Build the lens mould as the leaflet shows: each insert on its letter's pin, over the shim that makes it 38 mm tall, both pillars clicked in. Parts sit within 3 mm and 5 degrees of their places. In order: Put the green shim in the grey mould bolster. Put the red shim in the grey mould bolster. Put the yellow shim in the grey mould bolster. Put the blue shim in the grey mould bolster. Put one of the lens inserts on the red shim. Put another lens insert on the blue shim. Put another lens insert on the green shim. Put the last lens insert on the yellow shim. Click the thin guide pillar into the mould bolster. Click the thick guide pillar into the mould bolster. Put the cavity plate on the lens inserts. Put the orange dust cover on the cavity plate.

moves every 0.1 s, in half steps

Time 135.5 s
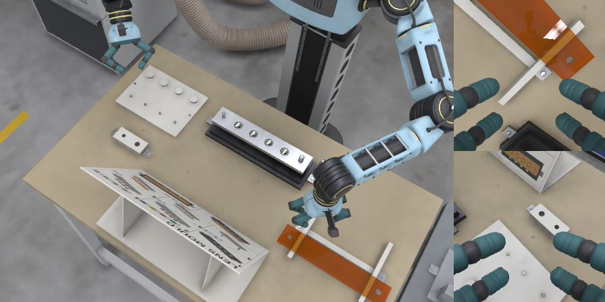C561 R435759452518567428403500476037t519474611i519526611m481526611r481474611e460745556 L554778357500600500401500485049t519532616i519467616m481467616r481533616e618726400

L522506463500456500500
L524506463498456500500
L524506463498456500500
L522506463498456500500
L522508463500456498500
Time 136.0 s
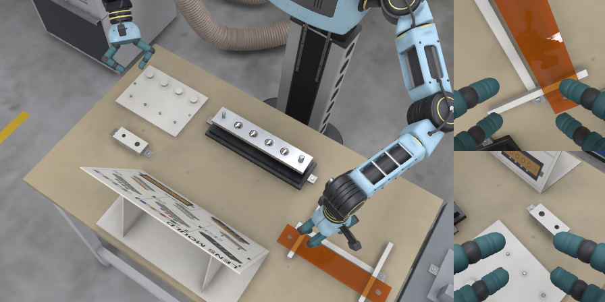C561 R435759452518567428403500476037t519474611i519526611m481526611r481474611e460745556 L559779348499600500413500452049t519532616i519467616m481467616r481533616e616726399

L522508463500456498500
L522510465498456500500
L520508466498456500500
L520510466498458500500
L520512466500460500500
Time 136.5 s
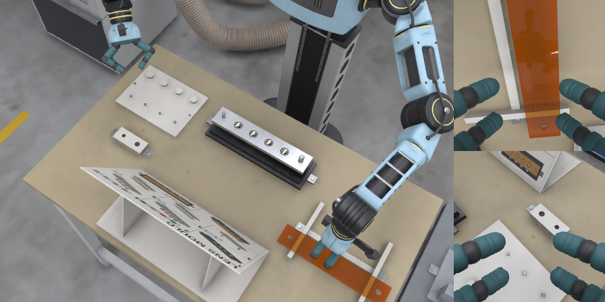C561 R435759452518567428403500476037t519474611i519526611m481526611r481474611e460745556 L564782339500600500437500422049t519532616i519467616m481467616r481533616e613726398

L520518466500472500500
L519522470
L514516479
L509508492498500498500
hold
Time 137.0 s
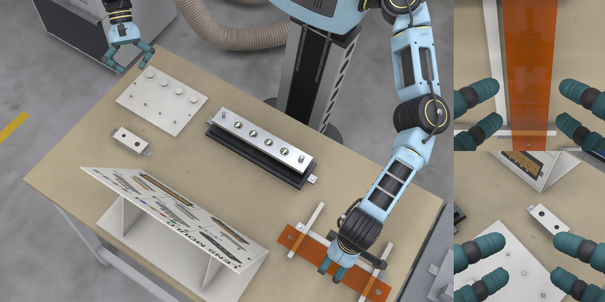C561 R435759452518567428403500476037t519474611i519526611m481526611r481474611e460745556 L567786333500600501444501417049t519532616i519467616m481467616r481533616e608726398

hold
L500498502
L500502502
L498518502
L500536502
L500550502498498500500
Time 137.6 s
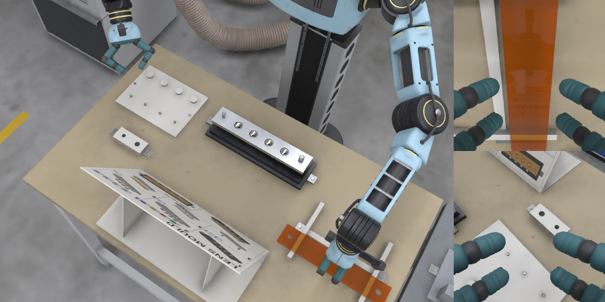C561 R435759452518567428403500476037t519474611i519526611m481526611r481474611e460745556 L567789333500600500444500417049t519532616i519467616m481467616r481533616e607726398

L500552502
L501542504
L501528504
L500516502
L500508502
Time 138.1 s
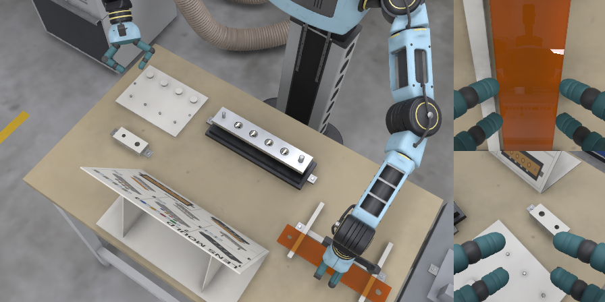C561 R435759452518567428403500476037t519474611i519526611m481526611r481474611e460745556 L566798333500600500445500416049t519532616i519467616m481467616r481533616e605729399

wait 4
L502502502
hold
hold
Lt500497499i500505499m500505499r500495499
Lt500496498i500507498m500507498r500494498
L500504502t500496499
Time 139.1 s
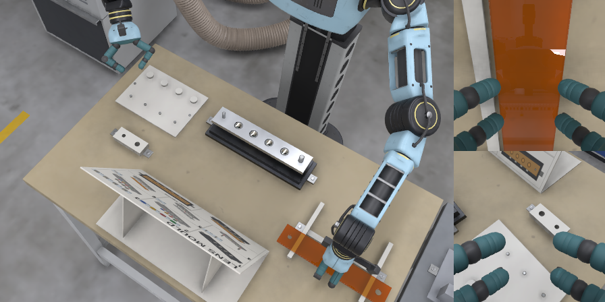C561 R435759452518567428403500476037t519474611i519526611m481526611r481474611e460745556 L566798333500600500445500417046t519531615i519468616m481469616r481532616e605729399

Lt500497499m500506498r500494498
Lt500497499i500505498m500505498r500494498
L502504500t500496498i500506498m500506498r500495498
Li500507497m500507497r500494498
Lt500495498m500508497
Lt500494497i500508496m500509496r500493497
L502502502i500509496m500510496r500492497
Lt500493497i500510496r500491497
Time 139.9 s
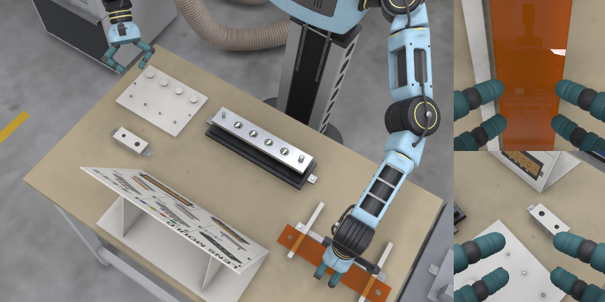C561 R435759452518567428403500476037t519474611i519526611m481526611r481474611e460745556 L566798333500600500445500417041t519528614i519472614m481472614r481528614e605729399

Li500511496m500511496r500490497
Lt500492497i500512495m500512495r500489496
L502498502t500492496i500513494m500513494
L502490502t500491496i500514494m500514494r500488495
L499476504r500487495
L496462511t500490495i500515493m500516493r500486494
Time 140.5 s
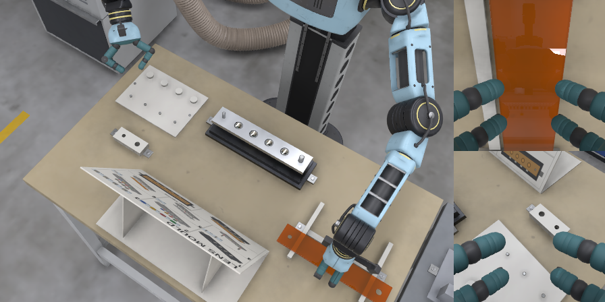C561 R435759452518567428403500476037t519474611i519526611m481526611r481474611e460745556 L566797333500600499445500417040t519528614i519472614m481472614r481528614e606729399

L485454531
L473452560502500500500t500489495i500517492m500517492r500484494
L457456585m500518491r500483493
L448460603t500488494i500519491m500519490r500483492
L442464613
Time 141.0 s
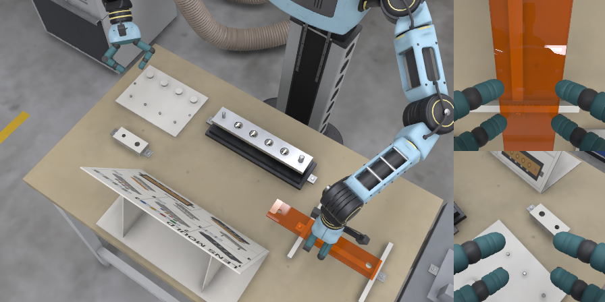C561 R435759452518567428403500476037t519474611i519526611m481526611r481474611e460745556 L558786349500600499445499416040t519528613i519472614m481472614r481528614e615729400

L440468617t500487493i500520489m500520489r500481491
L440470617
L440472617t500486493i500521489m500522488r500480490
L438474617t500485492i500522488m500522487r500479489
L438476617
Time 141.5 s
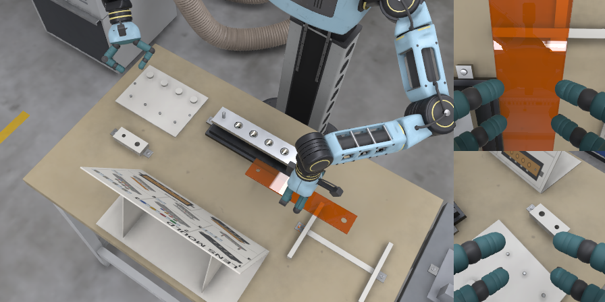C561 R435759452518567428403500476037t519474611i519526611m481526611r481474611e460745556 L546780373500600499445499416040t519528613i519472614m481472614r481528614e617731402

L438478617t500484492i500523487m500524486r500478489
L438480617t500484491i500524486m500524485r500477488
L438480617
L438482617t500483491i500525485m500525484r500476487e442502493
L440488615e439490489
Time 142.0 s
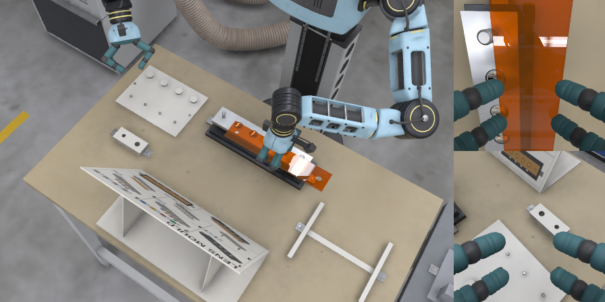C561 R435759452518567428403500476037t519474611i519526611m481526611r481474611e460745556 L531776402500600499445500416040t519528613i519472614m481472614r481528614e607735402

L443496610e437484487
L454506592e444494496
L471520560e462504503
L486522533
hold
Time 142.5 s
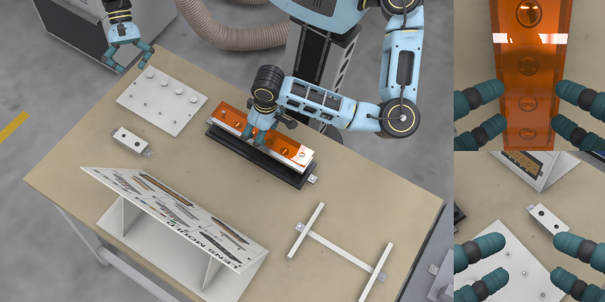C561 R435759452518567428403500476037t519474611i519526611m481526611r481474611e460745556 L523779418501600500445500416040t519528613i519472614m481472614r481528614e597734401

L501504504
hold
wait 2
L506500499
L507502497500500502500
L506504497
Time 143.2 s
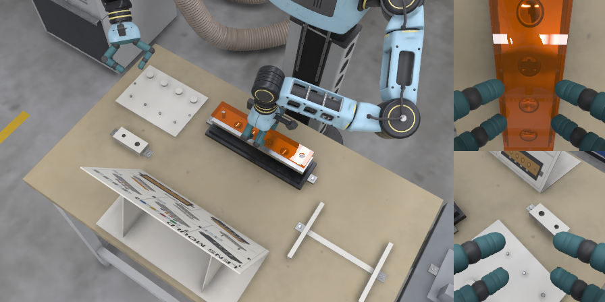C561 R435759452518567428403500476037t519474611i519526611m481526611r481474611e460745556 L523779418500600500445500417040t519528613i519472614m481472614r481528614e597735402

L504508499
L502510502
L502514500
L502518500
L502514500
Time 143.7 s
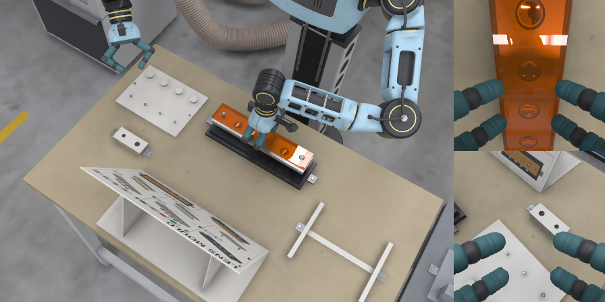C561 R435759452518567428403500476037t519474611i519526611m481526611r481474611e460745556 L523782417500600500445500416040t519528613i519472614m481472614r481528614e598735402

L502512500
L502510500
L502512500
L502512500t500487494i500520490m500520489r500481492
Lt500495498i500507497m500507497r500493498
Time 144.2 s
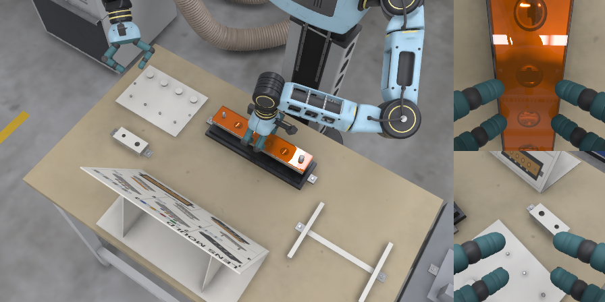C561 R435759452518567428403500476037t519474611i519526611m481526611r481474611e460745556 L523785417500600500445500416040t519528613i519472614m481472614r481528614e598736402

L502500500t500502502i500498502m500498502r500502502
Lt500506504i500494504m500494504r500506504
L502498500t500507506i500492507m500492507r500509507
Lt500507506i500492507r500508507
L504500501i500493506m500493506r500504504
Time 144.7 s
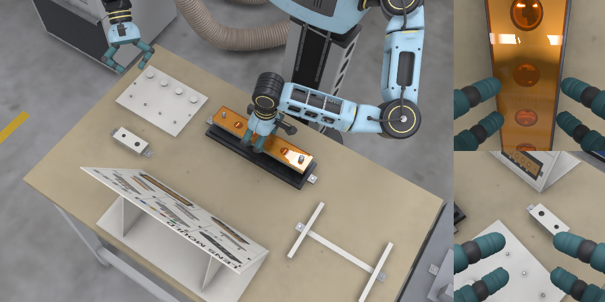C561 R435759452518567428403500476037t519474611i519526611m481526611r481474611e460745556 L523784417499600500445500416049t519534618i519469617m481468618r481534619e598736402

L502500502i500493505m500493505
L502500502i500491504
Li500492503m500499500
Lm500502499
Lt500501500i500500499m500501498r500501500
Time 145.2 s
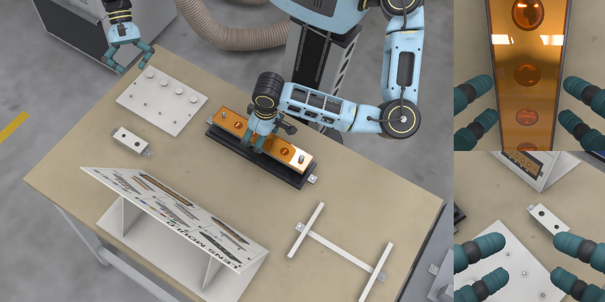C561 R435759452518567428403500476037t519474611i519526611m481526611r481474611e460745556 L523784417500600500445500416061t519537621i519460623m481463622r481536621e598736402

Lr500502500
L504500501i500502498m500499499
L504500501t500501500i500501499
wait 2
L502480502
L506458501
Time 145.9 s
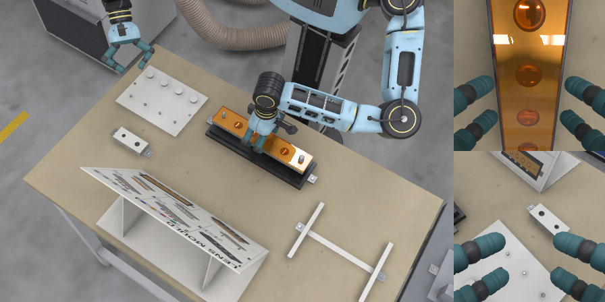C561 R435759452518567428403500476037t519474611i519526611m481526611r481474611e460745556 L523784417500600500445500416060t519538621i519462621m481462621r481538621e598736402

L524434498
L548422495e535460479
L574420492e563446476
L594426493e582444483
L606434490
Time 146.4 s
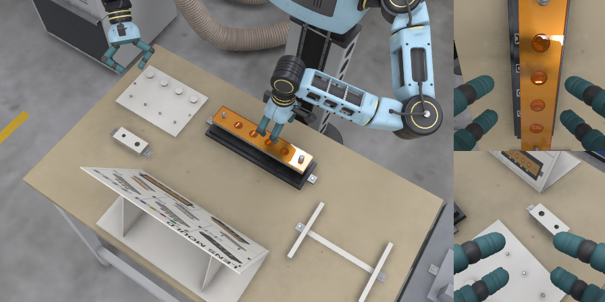C561 R435759452518567428403500476037t519474611i519526611m481526611r481474611e460745556 L534767416498600500445499416060t519538621i519462621m481462621r481538621e608727398

L612440491
L616448489
L616456489
L610464481
L600472477
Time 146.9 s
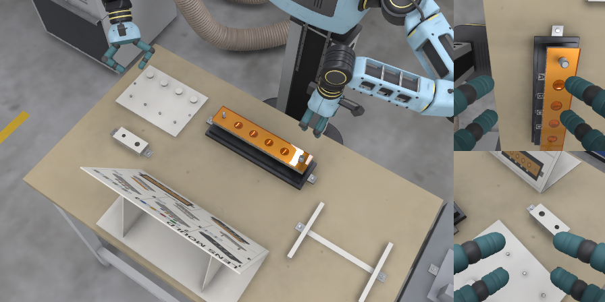C561 R435759452518567428403500476037t519474611i519526611m481526611r481474611e460745556 L559756413498600500445499417060t519538621i519462621m481462621r481538621e635714403

L578482473
L556490475
L532496484
hold
hold
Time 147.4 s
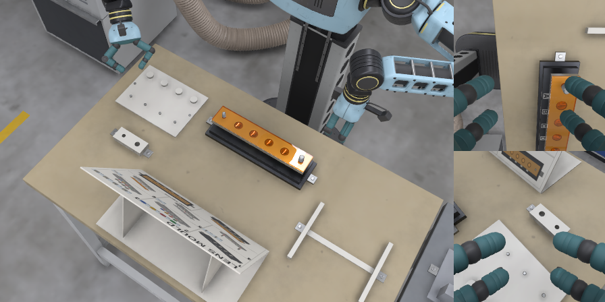C561 R435759452518567428403500476037t519474611i519526611m481526611r481474611e460745556 L571753408499600500445500417060t519538621i519462621m481462621r481538621e647704411

hold
hold
hold
hold
hold
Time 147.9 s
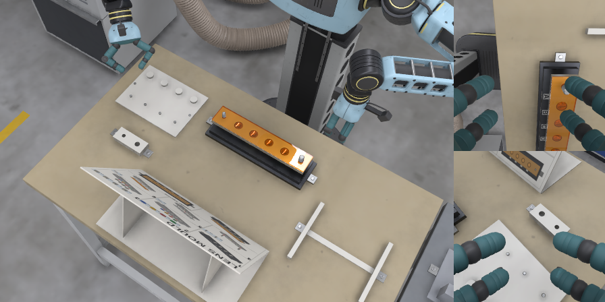C561 R435759452518567428403500476037t519474611i519526611m481526611r481474611e460745556 L571753408500600500445500417060t519538621i519462621m481462621r481538621e647704411

hold
hold
hold
hold
hold
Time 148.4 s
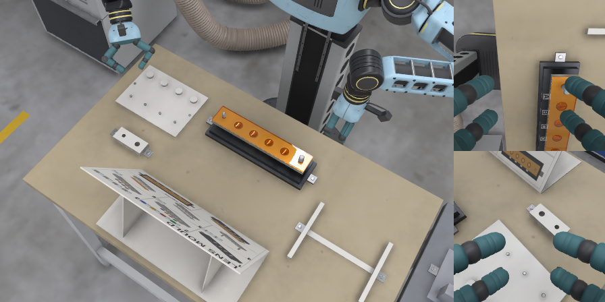C561 R435759452518567428403500476037t519474611i519526611m481526611r481474611e460745556 L571753408500600500445500417060t519538621i519462621m481462621r481538621e647704411

done
